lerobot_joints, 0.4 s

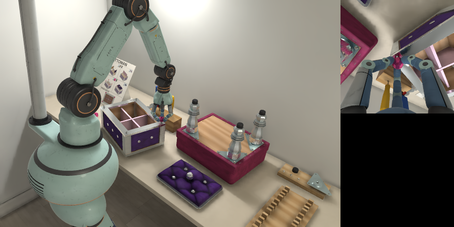R joints 4 29 121 0 26 -105, 411 -33 159, -1 0 -100, -17 99 0, 19, tips 0 -16 146, 16 9 146, -16 9 146. Torso joints 321. Base. Camera -496 -825 903, 67 54 -51, 66 -75 6
{"j1.pos": 4.4, "j2.pos": 28.6, "j3.pos": 121.4, "j4.pos": 0.3, "j5.pos": 26.4, "j6.pos": -104.6, "grip.pos": 14, "thumb_x.pos": 0.0, "thumb_y.pos": -16.3, "thumb_z.pos": 145.8, "index_x.pos": 16.0, "index_y.pos": 9.2, "index_z.pos": 146.0, "middle_x.pos": -16.0, "middle_y.pos": 9.0, "middle_z.pos": 146.2, "t1.pos": 321.3, "forward.pos": 0.0, "left.pos": 0.0, "turn_left.pos": 0.0}

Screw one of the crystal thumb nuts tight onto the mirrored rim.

{"j1.pos": 4.5, "j2.pos": 29.5, "j3.pos": 121.4, "j4.pos": 0.3, "j5.pos": 25.4, "j6.pos": -104.6, "grip.pos": 3, "thumb_x.pos": 0.0, "thumb_y.pos": -4.9, "thumb_z.pos": 140.2, "index_x.pos": -0.8, "index_y.pos": 1.7, "index_z.pos": 137.0, "middle_x.pos": 0.8, "middle_y.pos": 0.7, "middle_z.pos": 137.2, "t1.pos": 321.3, "forward.pos": 0.0, "left.pos": 0.0, "turn_left.pos": 0.0}
